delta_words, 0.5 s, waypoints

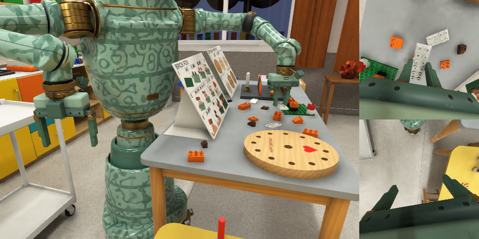R -279 258 545, 0 100 1, 100 0 -1, 110. L 413 291 954, -1 100 0, -100 -1 -2, 31. Base. Camera 1110, -1 35 94, 100 1 0

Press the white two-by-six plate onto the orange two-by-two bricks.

R right 0 L right 92 up 4 away 111 cw 8 close 10 B500500500
